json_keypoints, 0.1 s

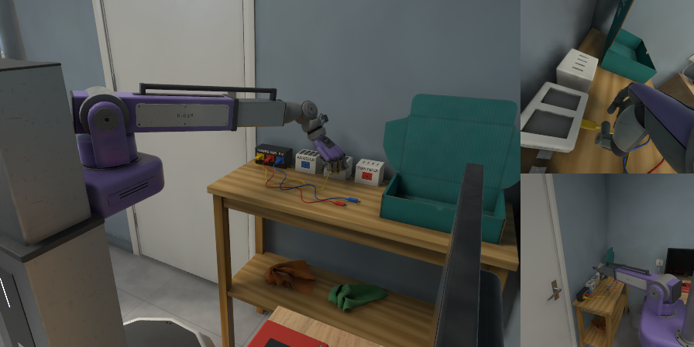R 617 -422 46, 22 4 -97, -25 -96 -9, 3, tips 18 32 103, 18 64 104, 7 36 86, -8 31 78, -18 32 70. Base. Camera -532 -838 531, 79 49 -38, 53 -85 -1
{"arm": {"points": [590.8, -426.3, 163.4, 619.9, -410.7, 47.4, 614.2, -432.9, 45.3], "thumb": [17.7, 31.7, 103.5], "index": [18.3, 64.0, 104.3], "middle": [6.7, 35.5, 85.8], "ring": [-8.4, 31.1, 77.9], "little": [-18.2, 32.2, 69.7]}, "base": [0.0, 0.0, 0.000]}

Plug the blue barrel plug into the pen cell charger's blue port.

{"arm": {"points": [579.3, -429.7, 164.4, 609.5, -419.0, 48.0, 599.0, -442.7, 46.0], "thumb": [17.8, 29.9, 104.1], "index": [18.1, 65.6, 105.1], "middle": [6.6, 36.0, 86.9], "ring": [-8.4, 31.3, 78.6], "little": [-18.1, 32.7, 70.5]}, "base": [0.2, 0.0, 0.001]}
